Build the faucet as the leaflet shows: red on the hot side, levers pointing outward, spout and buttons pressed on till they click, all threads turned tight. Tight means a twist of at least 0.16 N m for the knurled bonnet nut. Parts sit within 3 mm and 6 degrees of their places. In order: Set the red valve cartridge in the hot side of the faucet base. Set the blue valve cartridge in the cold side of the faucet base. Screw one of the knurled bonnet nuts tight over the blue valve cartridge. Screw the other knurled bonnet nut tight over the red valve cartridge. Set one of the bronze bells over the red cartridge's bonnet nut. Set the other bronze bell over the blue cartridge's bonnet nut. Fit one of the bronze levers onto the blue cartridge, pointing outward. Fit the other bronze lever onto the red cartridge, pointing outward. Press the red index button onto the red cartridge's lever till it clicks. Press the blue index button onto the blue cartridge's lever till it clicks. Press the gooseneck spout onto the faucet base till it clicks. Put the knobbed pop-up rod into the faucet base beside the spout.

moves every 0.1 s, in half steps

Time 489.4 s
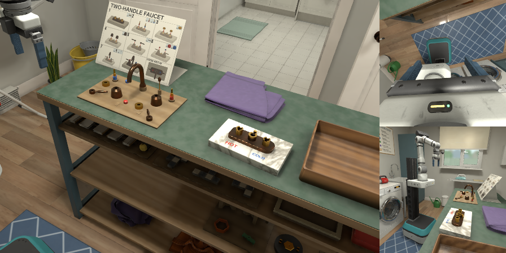C537 R393602458500600500577500436110e319519410

R500502500
B500500495
B500500484
B500500465
B500500446
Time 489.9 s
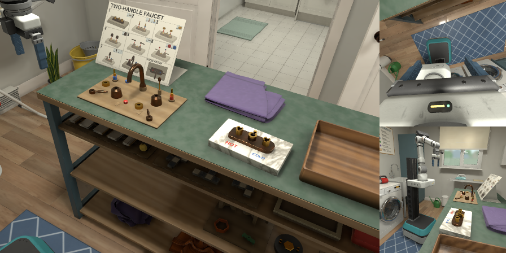C537 R394602456500600500575500434110e319519410

R503504499 B500500429
R501502498 B500500414
B500500405
B499501401
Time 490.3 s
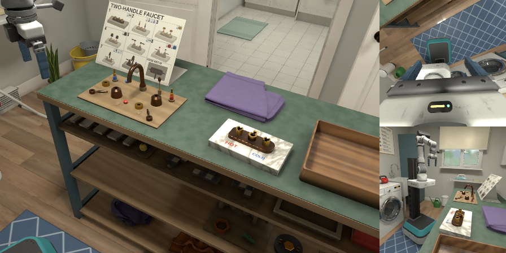C537 R402602445499600500564500424110e320519411

R498502499 B499501401
B500500409
B501501420
B499502438
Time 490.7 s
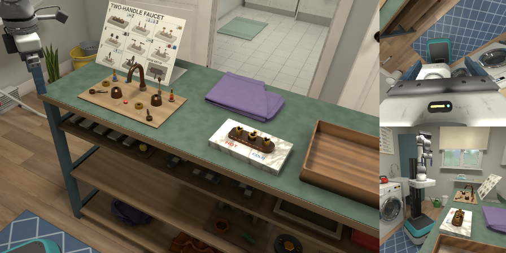C537 R407602429499600500549501413110e320519411

B500502459
R499502502
hold
hold
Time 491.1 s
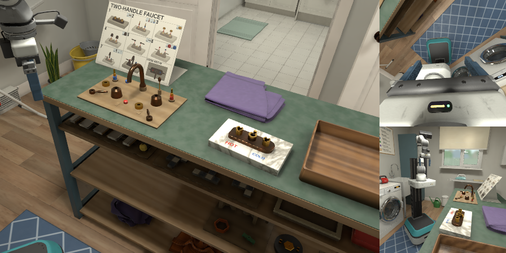C537 R408602424499600500544500410110e320519411

hold
hold
hold
R499502502
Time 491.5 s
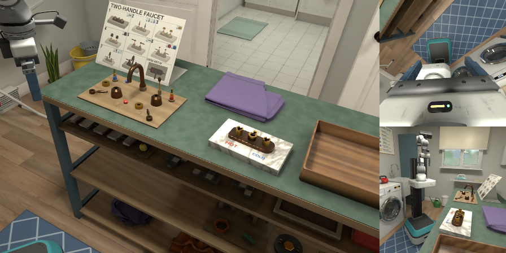C537 R408602424500600500544500410110e320519411

hold
hold
B500500500
B503500497
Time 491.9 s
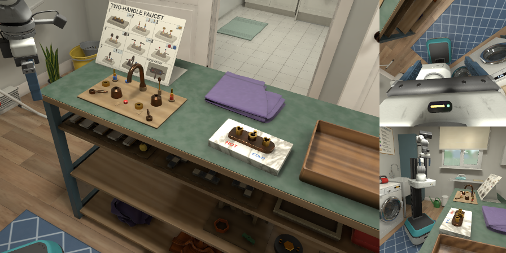C537 R408602424500600500544500410110e320519411

B509500491
B516500481
B523499468
B530499454
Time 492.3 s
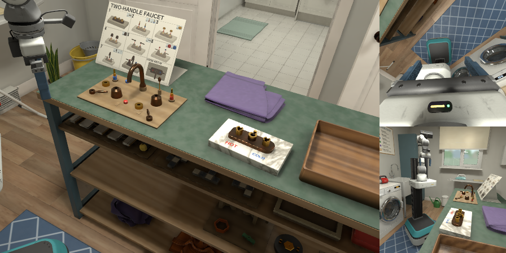C537 R412602425500600500543500410110e326519414

R503502499 B537498443
B542497433
R503504499 B546496426
B550496420
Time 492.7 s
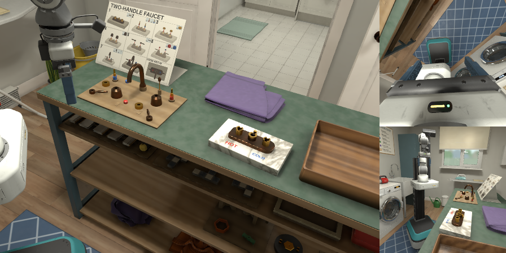C537 R432602421500600500532500405110e343519420

B552494417
B553493413
B552493413
B551492418
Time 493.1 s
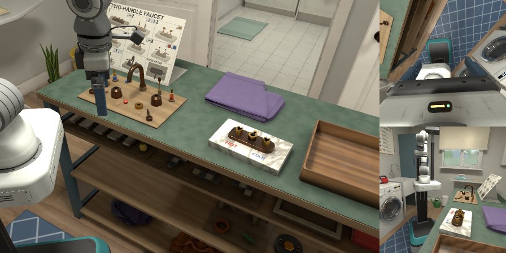C537 R454602412500600500515500401110e366519426

B549490425
B545490432
B540490443
B535488459
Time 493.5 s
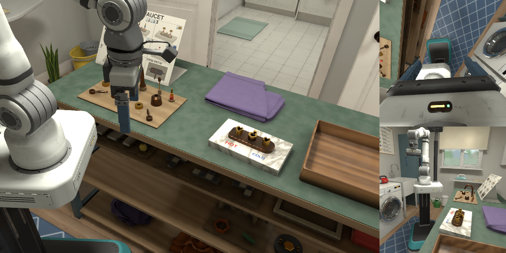C537 R470602398500600500496500400110e387519428

R501502498 B529487473
B520487483
R496500505 B512487495
hold
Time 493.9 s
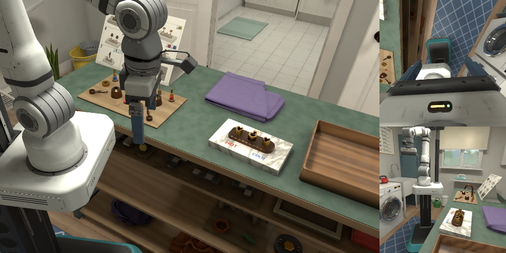C537 R478602391500600500488500401110e398519428

hold
hold
hold
hold
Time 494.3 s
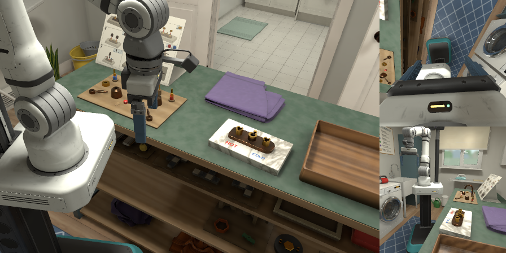C537 R479602392500600500488500401110e398519428

hold
hold
hold
R501508521500496500500 B500500500
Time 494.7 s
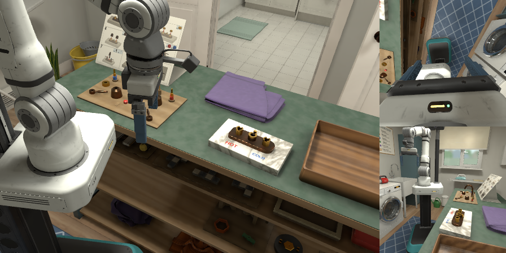C537 R479602393500600500489500401110e398519428

R502514545500490500500
R507522570500484500500
R503524587500480500500
R504528598500478500500
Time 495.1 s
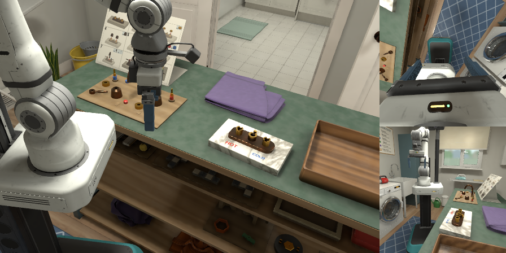C537 R480606409499600499502499400110e395519426

R509530602503478499460
R509530604503478499460
R507530603502478501460
R509532604502478501460
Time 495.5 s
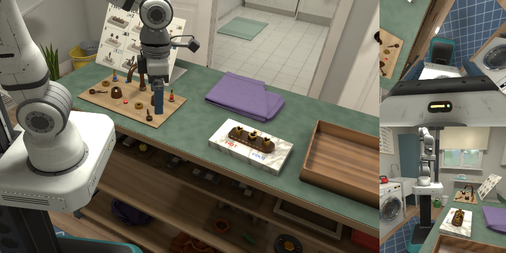C537 R482613431499600499518499402093e397519420

R509532604503476499460
R507532603503476499460
R505532602502478501460
R509534604502478501460
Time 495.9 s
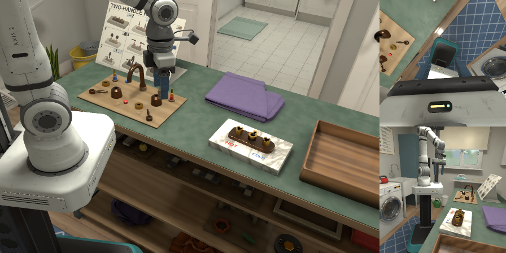C537 R483619453500600499535499406057e407518419

R509534604502478501460
R507532603502476501465
R507532603503476499500
R507534603503478499500
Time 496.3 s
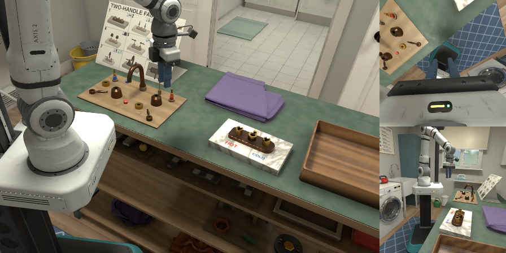C537 R484625472500600499549499413026e421518427

R507536603502478501500
R509536604502478501500
R509536604502476501500
R507538601503476499500
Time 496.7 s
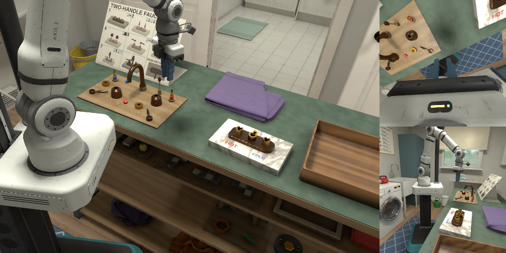C537 R486633497500600499565500424018e432521441

R507540601503478499500
R507540601502478501500
R508542599502478501500
R508544597500476500500
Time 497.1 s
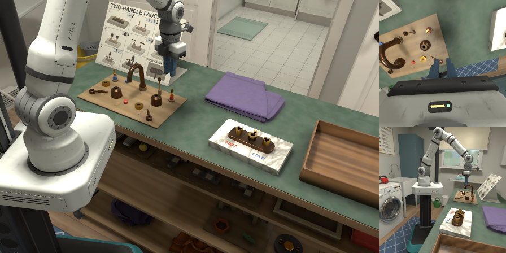C537 R487640515500600500575500434018e441528457

R507546597501476498500
R506550590503478499500
R506552578502480501500
R506546554502484501500
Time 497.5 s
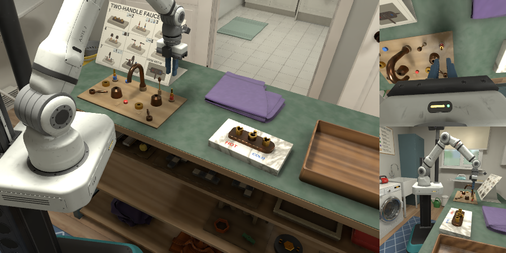C537 R488651536500600499586500448018e447538472

R505538531502490501500
R502522513
R501510503501498498500
R500504500
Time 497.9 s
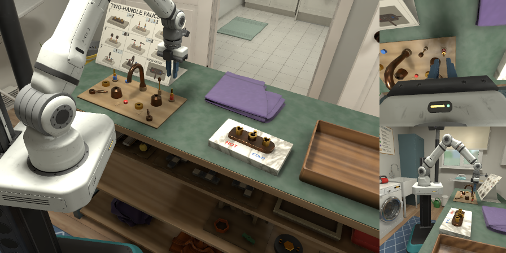C537 R489655539500600500587500451018e449542477

hold
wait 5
R501504498
hold
hold
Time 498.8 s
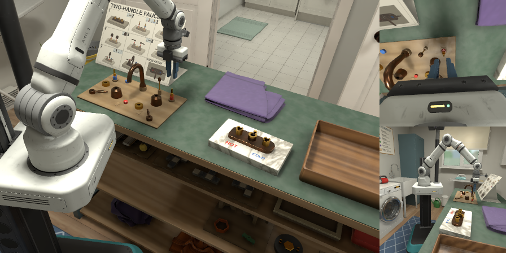C537 R489655539501600500587500451018e449542477

hold
R501518498
R501534496501500503500
R502550494
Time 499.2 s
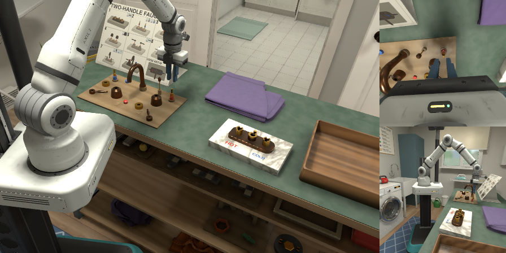C537 R489660538499600500587501451018e450543478

R502556494
R501550496
R501540496
R501534498
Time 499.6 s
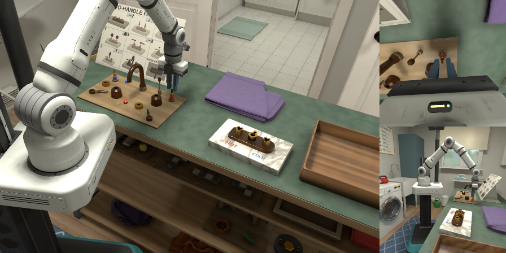C537 R490670537499600500587501451018e453548481

R498528499
R498518499
hold
hold
R500502500500500500482
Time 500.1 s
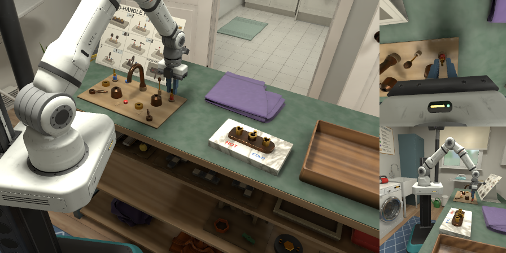C537 R489673537499600501587501451018e454550483

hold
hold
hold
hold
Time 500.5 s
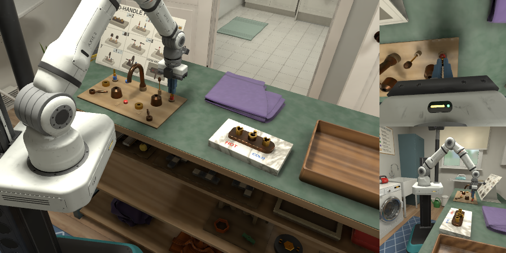C537 R489673537499600500587501451004e454550483

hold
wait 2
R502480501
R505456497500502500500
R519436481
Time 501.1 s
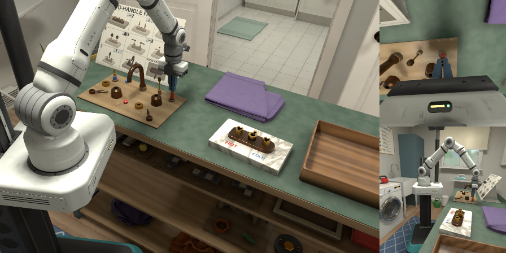C537 R490668537499600501587501451004e453547481

R535430463
R553436448499502502500
R565448437
R571460430500502500500
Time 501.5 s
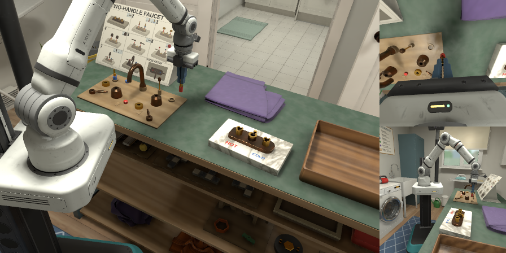C537 R500654527499600501587502450004e454540470

R572468427
R573474425498502499500
R577478424498504499500
R577484424
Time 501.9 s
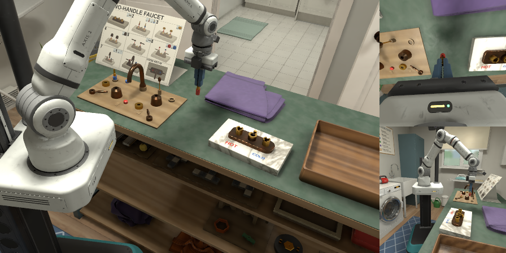C537 R516647510499600501586502448004e459538461

R575490423
R575494423501502498500
R578498422
R578502422498502499500
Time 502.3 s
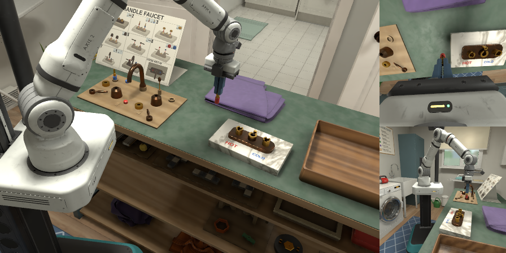C537 R533645494499600502585502447004e466539453

R575506423498502499500
R571516429498502499500
R566522433
R547528452500502500500
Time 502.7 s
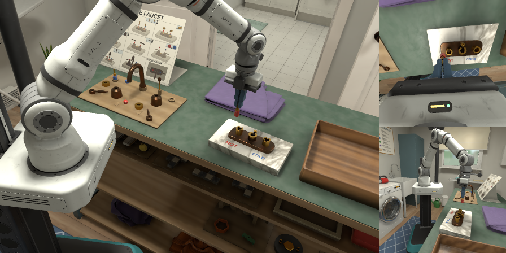C537 R547647480499600501584502446004e476544447

R525528474
R509518490
R503508497
hold
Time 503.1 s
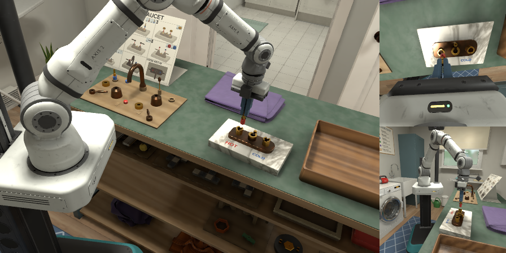C537 R552652474499600501584502446004e479547446

hold
hold
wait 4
R495512503499500497500
R492518504
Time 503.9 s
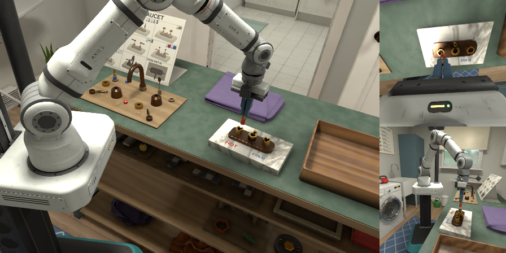C537 R552652474499600501584501446004e479546446

R492520506
R494518504
R497520503
R497522501
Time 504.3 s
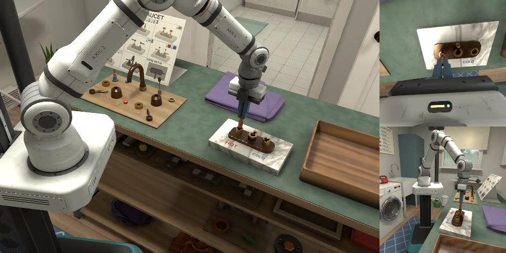C537 R551656475500600500584500446004e480547447

R498524499
R500526500
R500530500
R500528500
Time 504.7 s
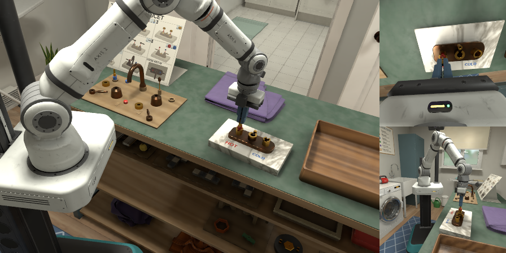C537 R551662475500600500584500446004e482550448

R500518500501500498500
hold
hold
hold
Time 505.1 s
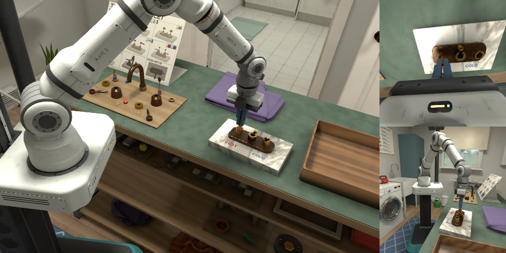C537 R551663475501600500584500446004e482550448

R500504500500500500511
hold
hold
hold
hold
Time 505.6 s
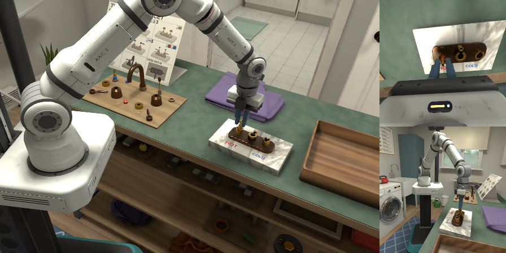C537 R551664475501600500584500445015e482550448

hold
hold
hold
R497480501
R492460506
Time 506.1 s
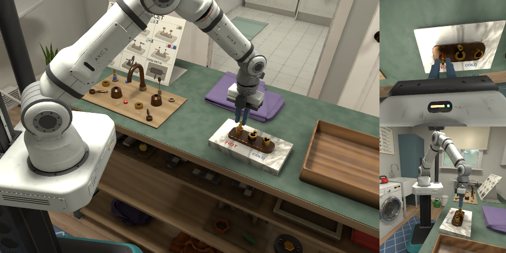C537 R551661476501600500584500445015e481550448

R469452526
R443456545
R424462559
R416468563
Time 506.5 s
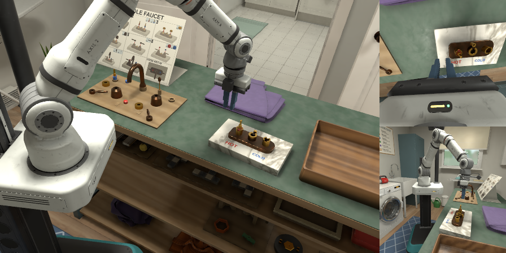C537 R538651486501600500584499445015e472542450

R416474565499498502500
R415478567499498502503
R415480569
R413482568502498501500
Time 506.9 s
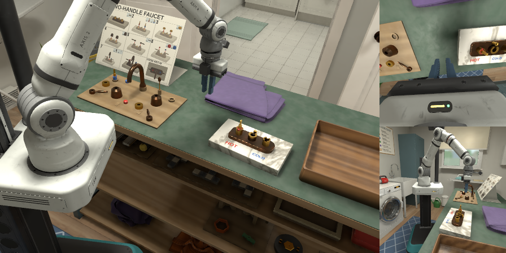C537 R519646500501600500584499446018e460536455

R413484568
R413486567
R413488568
R413490568
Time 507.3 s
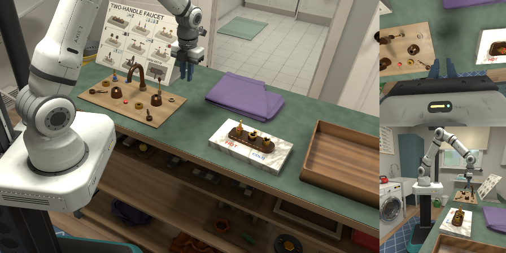C537 R500643515501600500585499447018e449532459

R413492568499498502500
R415494569
R415496569
R413496568502498501500
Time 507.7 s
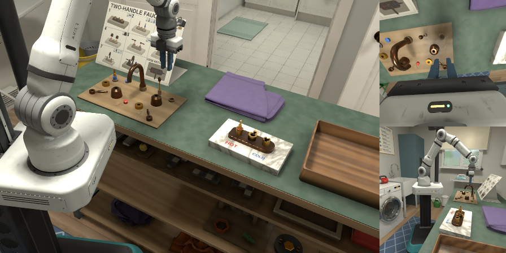C537 R484641528501600499585499448018e441532465

R411498568
R413502568
R412506570
R413508568501498503500
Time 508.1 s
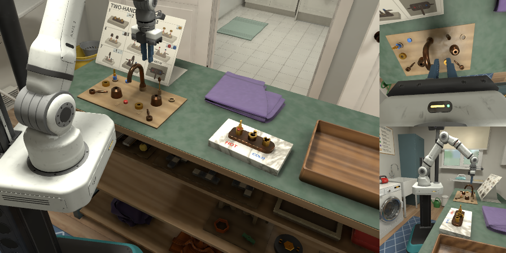C537 R462641545501600500586499448018e434534472

R413510568
R413514568
R413520568
R416528565500498500500
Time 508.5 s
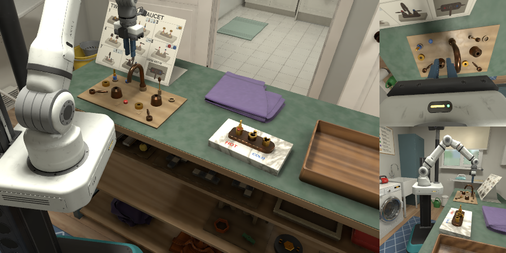C537 R443644560500600500586500449018e427538481

R418536564
R421546561501498503500
R433562552
R449570542
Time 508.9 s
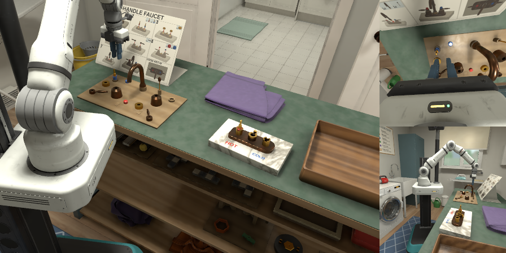C537 R427655572500600500587500450018e421548493

R469564526
R486548510
R497526503
R500510500
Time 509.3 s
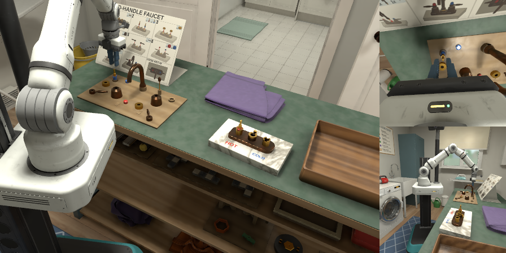C537 R424663575500600500587500450018e419554499

hold
hold
R500502500
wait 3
R499514496500498500500
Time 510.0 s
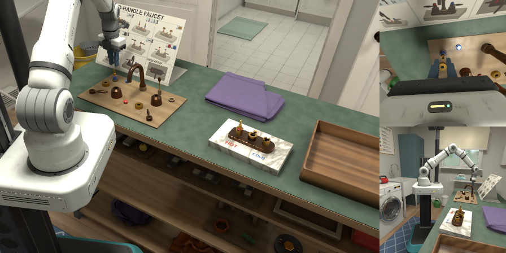C537 R424664575499600500587501450018e419554499

R498526493
R499532496500498500500
R499532497
R501530498
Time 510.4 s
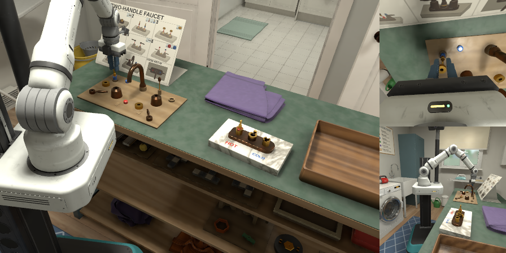C537 R424670574499600500587501451018e419556500

R500524500
R500514500
hold
hold
R500502500500500500482
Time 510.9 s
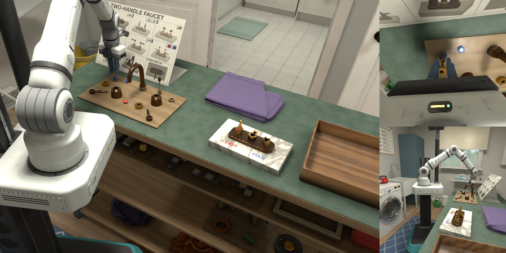C537 R424672574499600500587501451018e419557501

hold
hold
hold
hold
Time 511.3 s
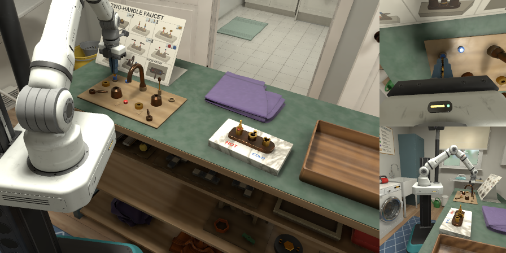C537 R424672574499600500587501451004e419557501

hold
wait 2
R501482498
R503458499
R506430496
